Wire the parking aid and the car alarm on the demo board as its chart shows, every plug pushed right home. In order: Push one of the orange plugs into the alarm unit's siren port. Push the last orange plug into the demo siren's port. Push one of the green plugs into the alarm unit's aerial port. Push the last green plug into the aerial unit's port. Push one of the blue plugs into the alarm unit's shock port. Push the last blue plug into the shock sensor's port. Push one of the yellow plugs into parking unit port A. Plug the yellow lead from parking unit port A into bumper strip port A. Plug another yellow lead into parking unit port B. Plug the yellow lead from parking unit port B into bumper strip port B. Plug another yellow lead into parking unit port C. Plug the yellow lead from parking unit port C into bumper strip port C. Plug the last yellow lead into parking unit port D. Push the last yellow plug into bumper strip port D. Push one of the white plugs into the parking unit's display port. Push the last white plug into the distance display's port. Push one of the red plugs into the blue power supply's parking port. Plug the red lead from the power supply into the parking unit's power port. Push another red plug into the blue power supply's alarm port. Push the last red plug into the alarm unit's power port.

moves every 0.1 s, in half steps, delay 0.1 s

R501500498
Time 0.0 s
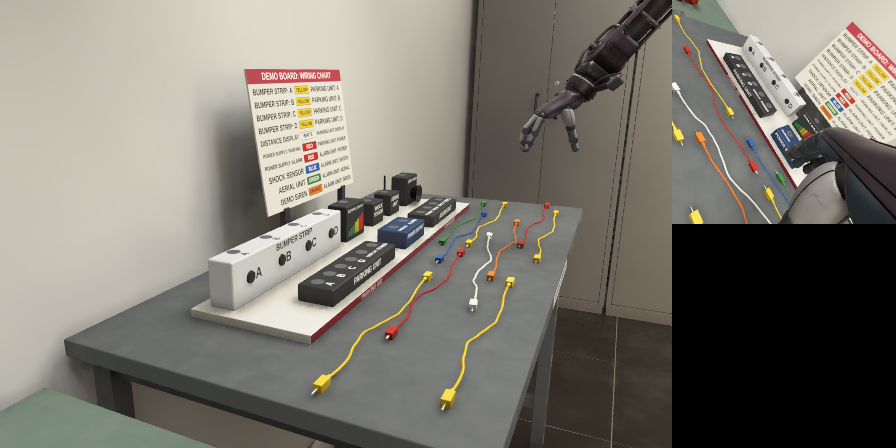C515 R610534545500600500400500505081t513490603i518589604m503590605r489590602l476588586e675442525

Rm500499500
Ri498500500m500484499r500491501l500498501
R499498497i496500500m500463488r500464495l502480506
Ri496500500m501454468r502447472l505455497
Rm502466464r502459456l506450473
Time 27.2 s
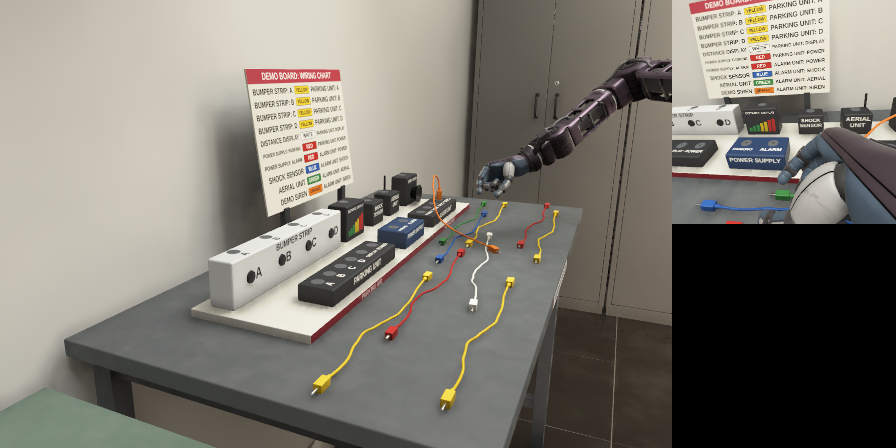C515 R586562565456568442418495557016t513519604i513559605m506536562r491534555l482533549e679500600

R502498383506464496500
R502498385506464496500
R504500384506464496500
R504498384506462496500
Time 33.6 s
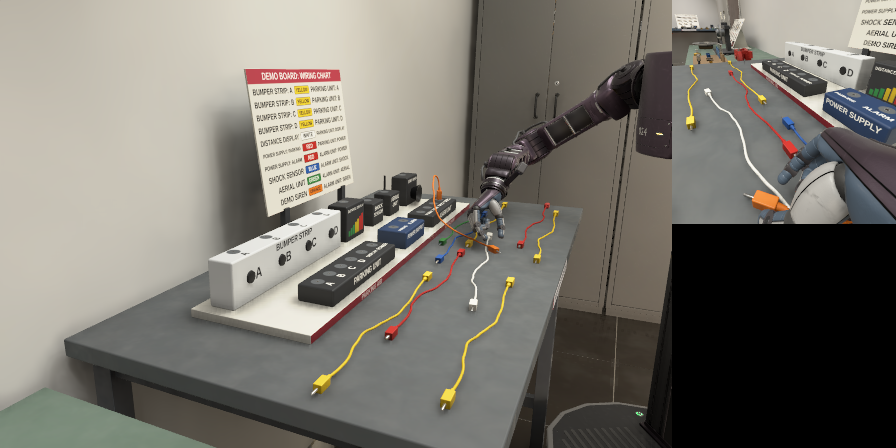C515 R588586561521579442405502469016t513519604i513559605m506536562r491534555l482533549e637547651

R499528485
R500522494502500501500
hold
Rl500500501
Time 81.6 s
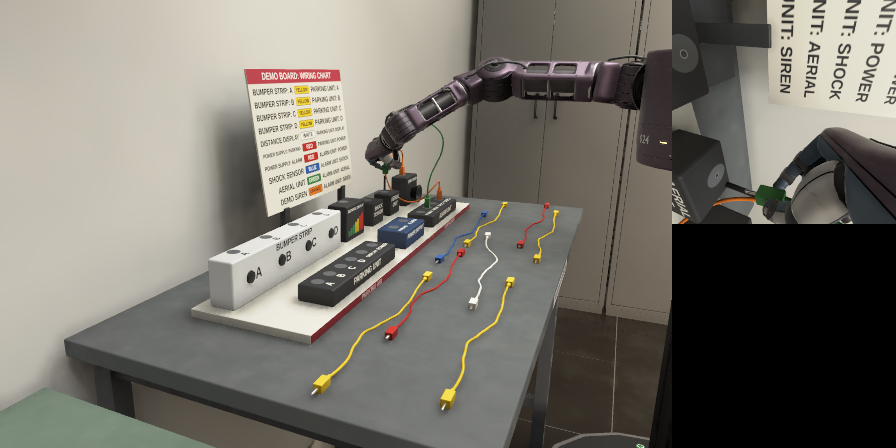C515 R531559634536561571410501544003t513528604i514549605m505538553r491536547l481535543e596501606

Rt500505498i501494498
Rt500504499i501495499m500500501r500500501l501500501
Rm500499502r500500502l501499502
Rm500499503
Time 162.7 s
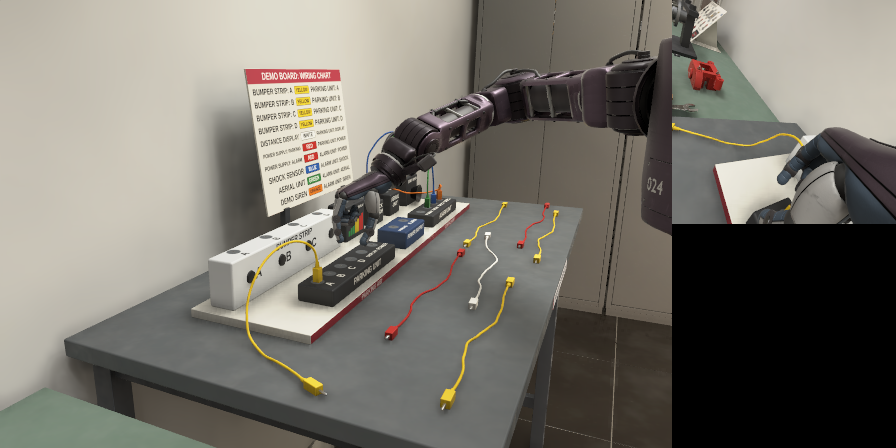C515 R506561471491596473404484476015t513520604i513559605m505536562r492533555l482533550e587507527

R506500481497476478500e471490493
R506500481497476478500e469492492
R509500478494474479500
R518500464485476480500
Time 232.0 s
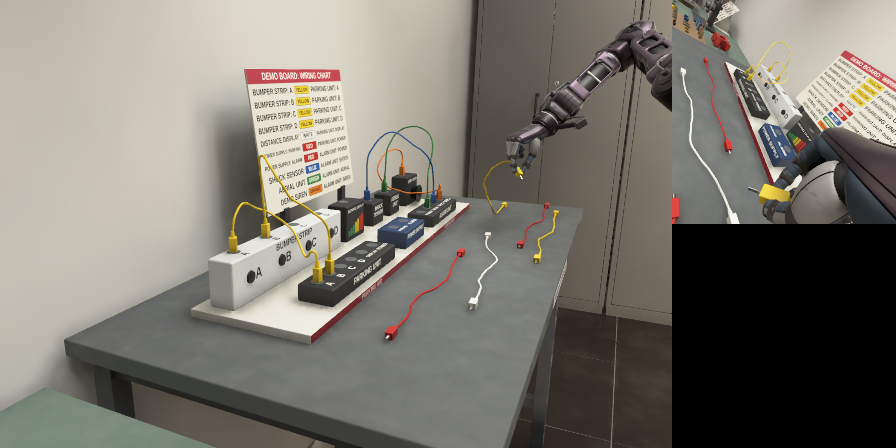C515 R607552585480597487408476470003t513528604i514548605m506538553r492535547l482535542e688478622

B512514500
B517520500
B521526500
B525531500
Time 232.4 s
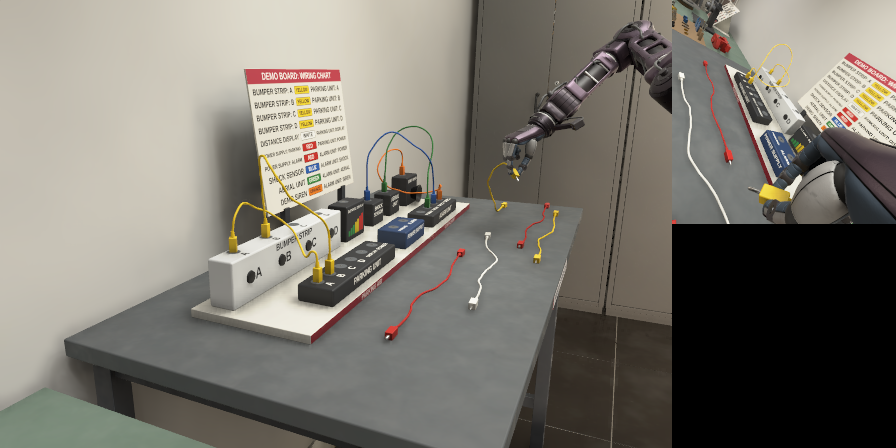C515 R602552578479597487408476470003t513528604i514548605m506538553r492535547l482535542e683478616

B529535500
B533540500
B536544500
Rt502512496r500501500 B539548500
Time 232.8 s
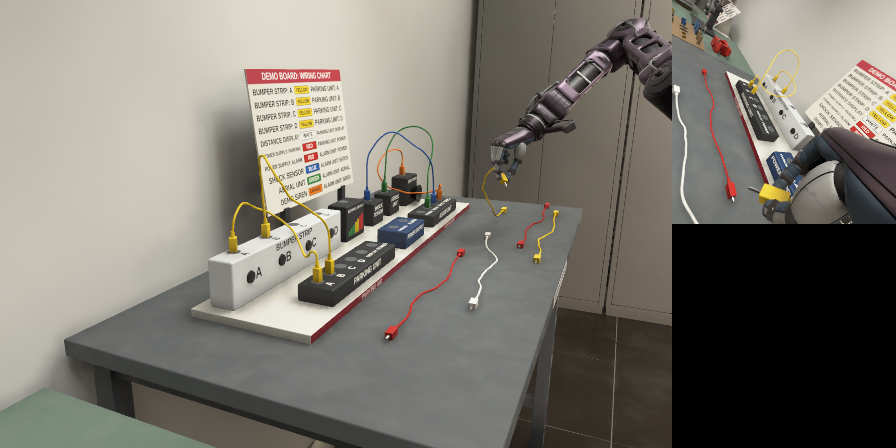C515 R590552561479597487408476470003t513528604i514548605m506538553r492535547l482535542e672478600

B541550500
B543553500
B544553500
B545554500
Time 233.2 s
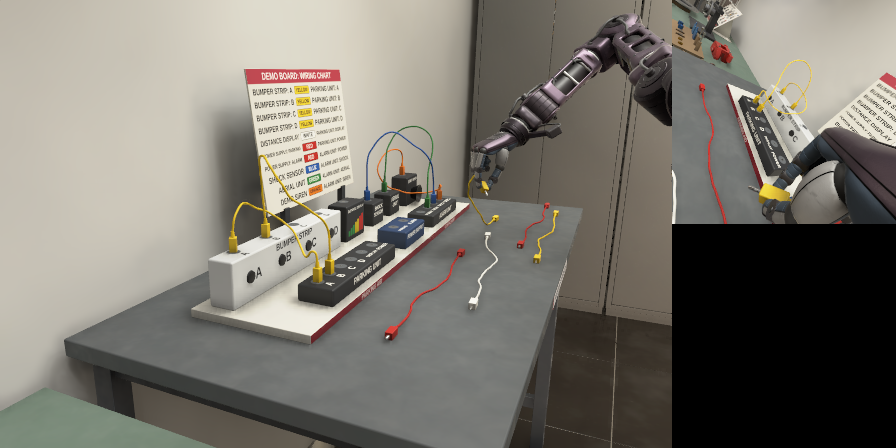C515 R573552536479597487408476470003t514528604i514548605m506538553r492536547l482535542e656478576

B544554500
B544555500
B543553500
B542550500
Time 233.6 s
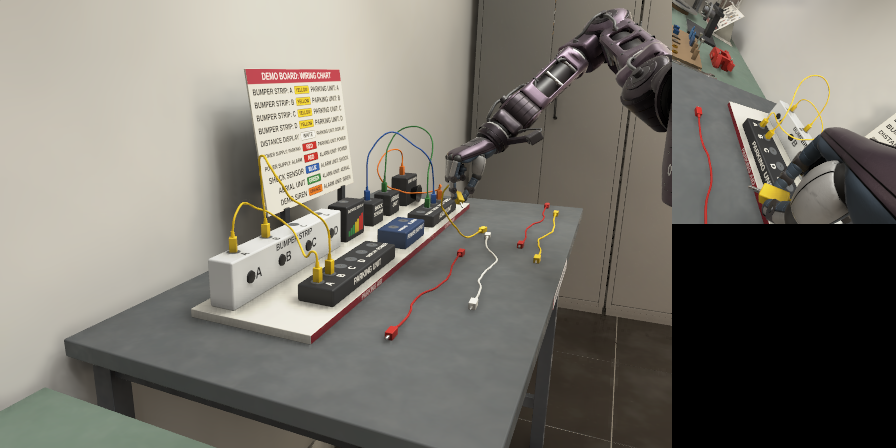C515 R558552514480597487407476470003t514528604i514548605m506538553r492536547l482535542e638478551

B539547500
B537545500
B534541500
B530536500
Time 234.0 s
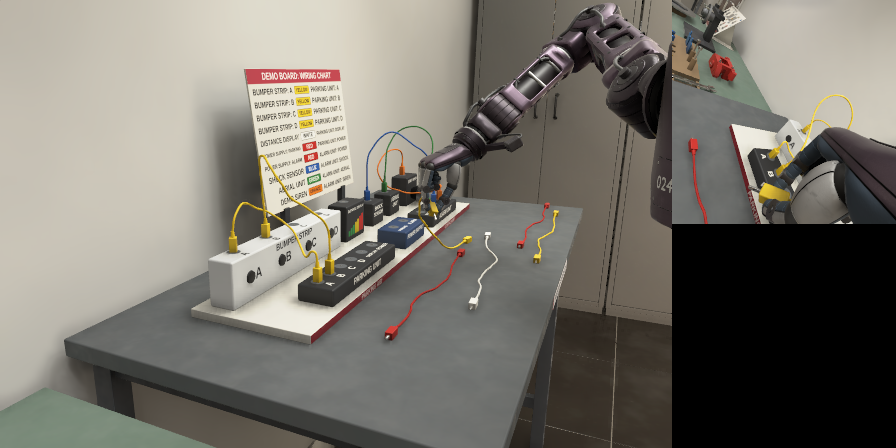C515 R540552490480597487407477470003t514528604i514548605m506538553r492536547l482535542e622478529

B526532500
B521527500
B517522500
B512515500
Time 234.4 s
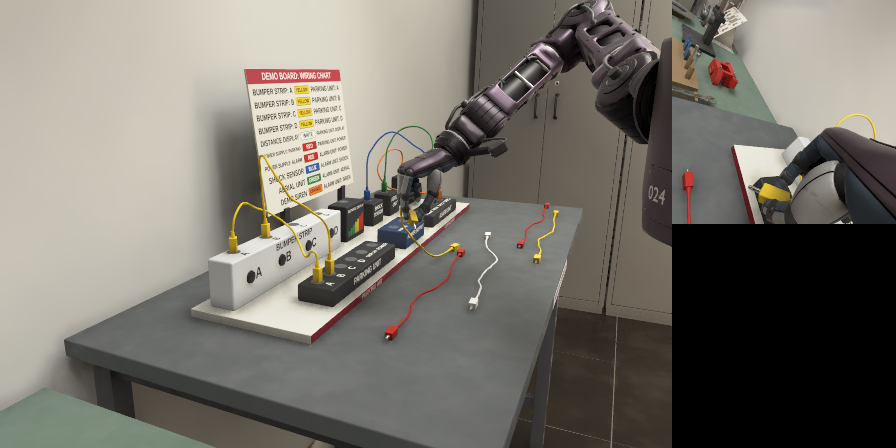C515 R530552475480597487407477470003t514528604i514548605m506538553r492536547l482535542e612478513

B508509500
hold
hold
hold
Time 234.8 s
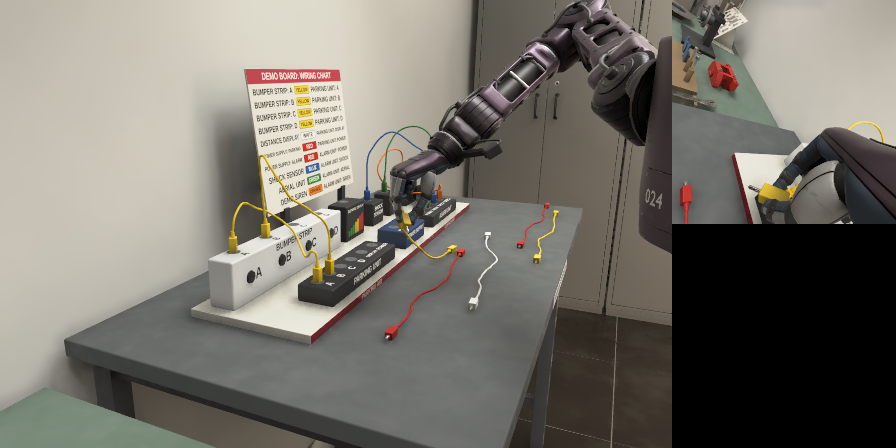C515 R528552472480597487407477470003t514528604i514548605m506538553r492536547l482535542e608478509

hold
hold
hold
hold
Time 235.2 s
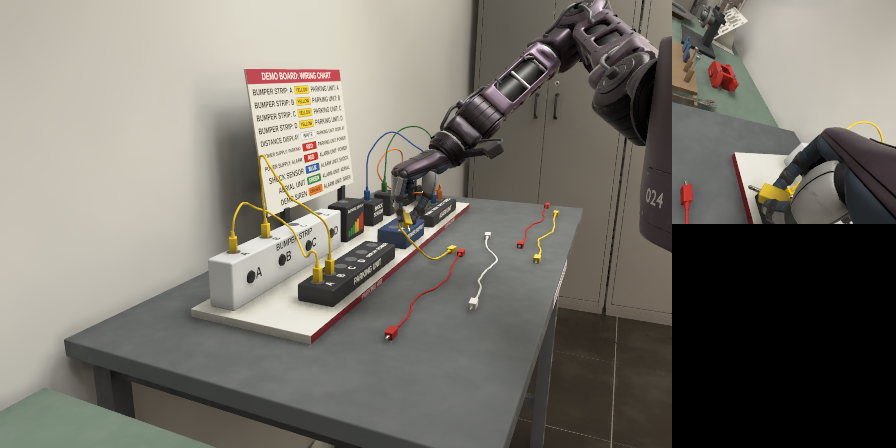C515 R528552472480597487408476470003t514528604i514548605m506538553r492536547l482535542e608478509

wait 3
R498500499502500501500
R496502507510500503500
R493504516520498504500
R491504522525498506500
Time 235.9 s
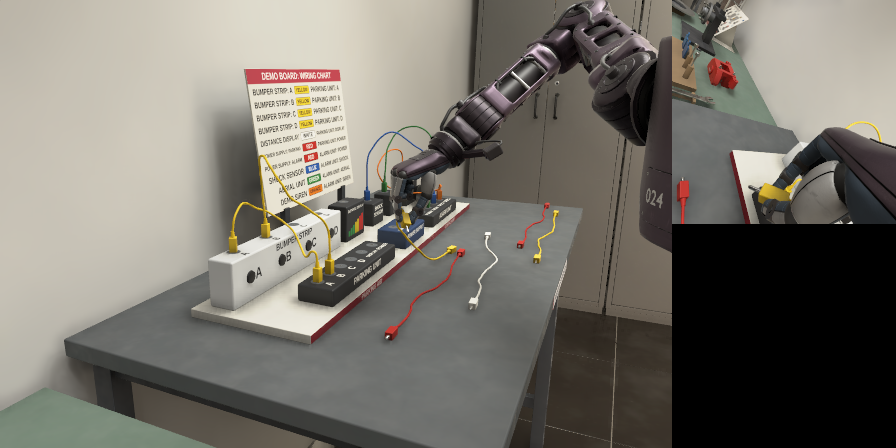C515 R527552473478597491408477469003t514528604i514548605m506538553r492536547l482535542e609479509

R488504523525498506500
R487504521525498508500
R487506521524498510500
R487506521524498510500
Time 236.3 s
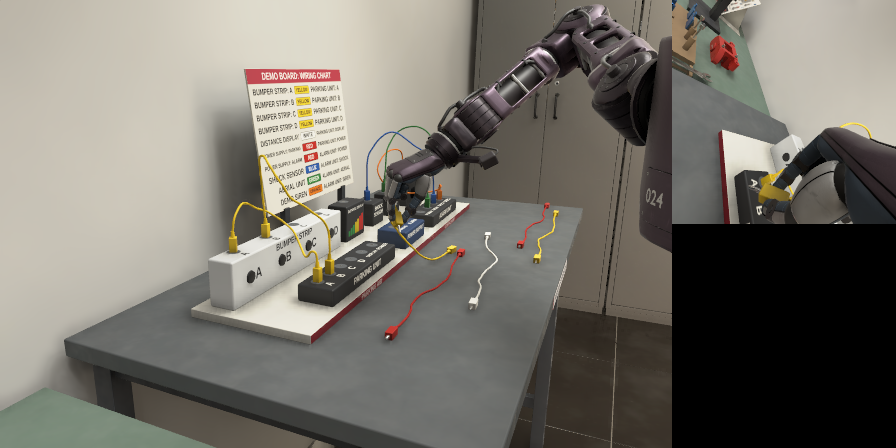C515 R525553479473596508410478463003t514528604i514548605m506538553r492536547l482535542e608481510

R487506521524498510500
R486506518524498510500
R482504517522498511500
R480504517522496511500
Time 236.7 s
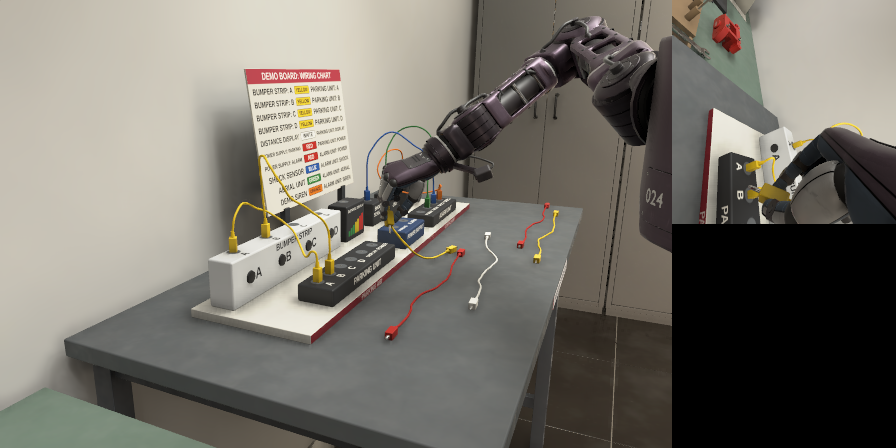C515 R522554484467592521412478459003t514528604i514548605m506538553r492536547l482535542e609485511

R479506518523494512500
R471508524527490509500
R463510528529484507500
R458512531532480506500t500512496
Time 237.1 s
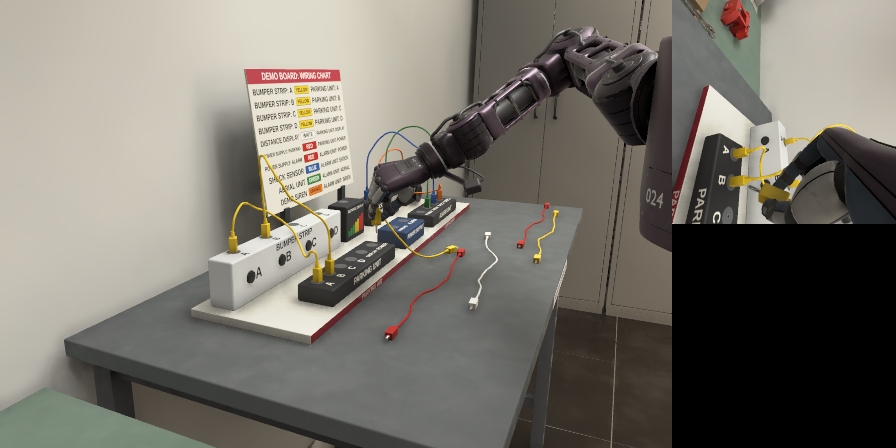C515 R516556490458583536416479449003t514528604i514548605m506538553r492536547l482535542e606490512

R456512532534480507500
R457516530534480507500
R459522529533480509500
R467532525531480508500
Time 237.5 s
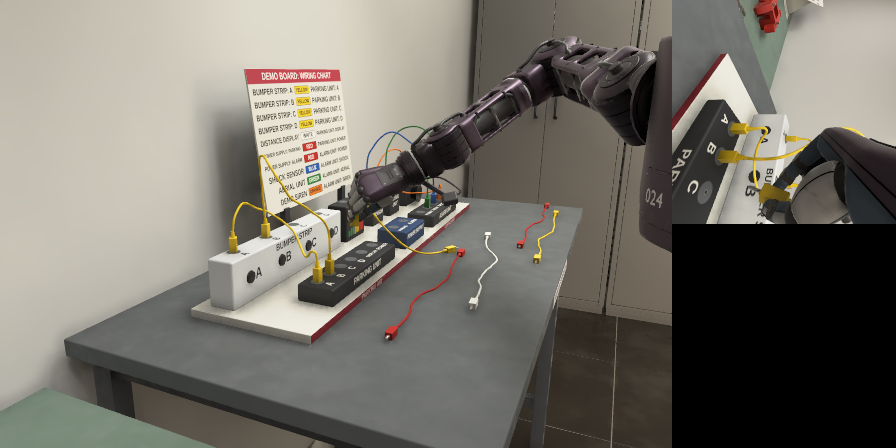C515 R507559497448571547426489434003t514528604i514548605m506538553r492536547l482535542e600494513

R474542521532482506500
R486546512522488505500
R492542506512494502500
R497526501
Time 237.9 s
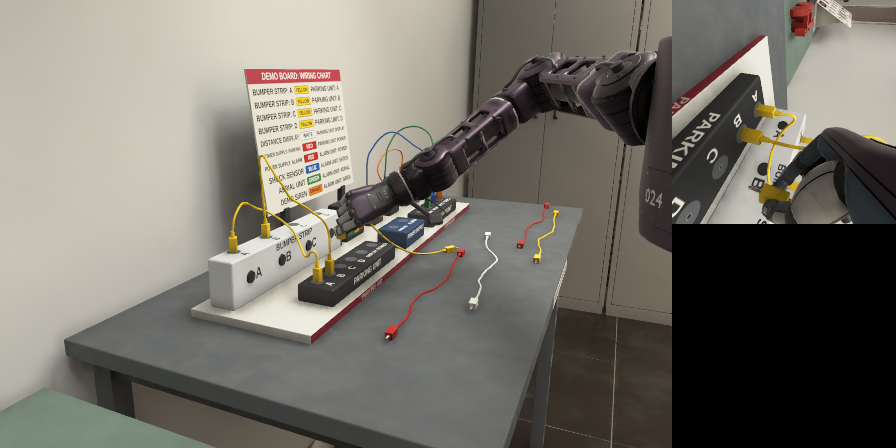C515 R502567501440560553434499425003t514528604i514548605m506538553r492536547l482535542e595500514

hold
R501500498500500500500
hold
hold
hold
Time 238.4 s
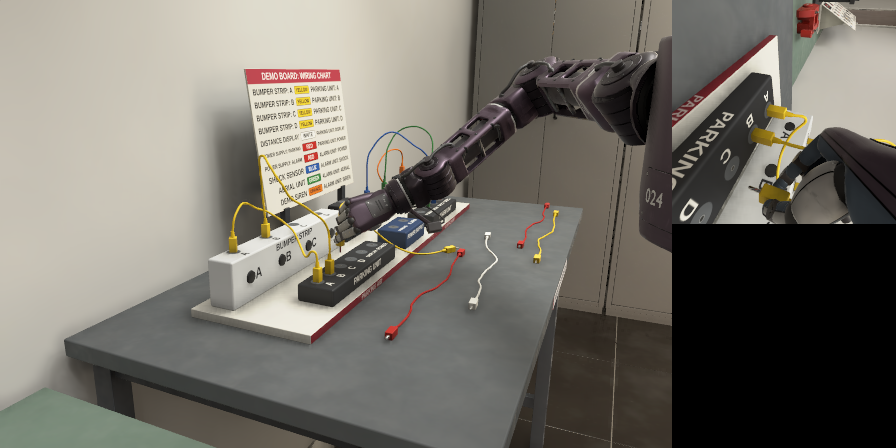C515 R502569501439559553434500425003t514528604i514548605m506538553r492536547l482535542e594502514

R502506486505500504500
R504512476508500507500
R503510478506500506500
hold
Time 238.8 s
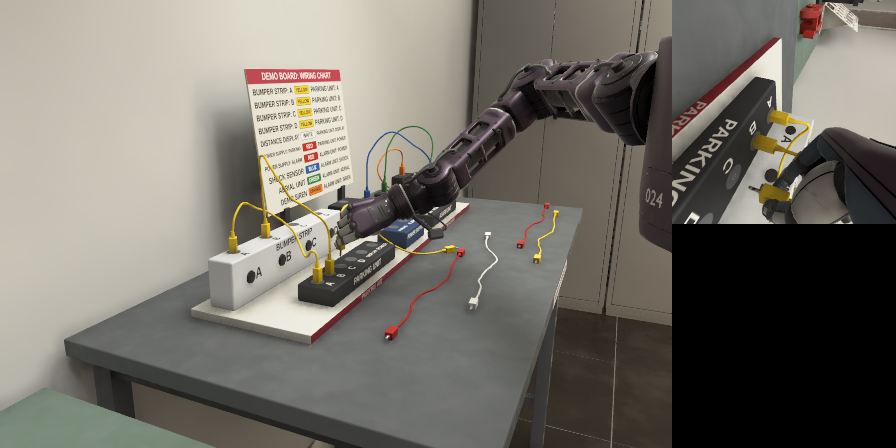C515 R502570499438556555434501425003t514528604i514548605m506538553r492536547l482535542e593504514

hold
hold
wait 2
R501502498
R501506498499500502500
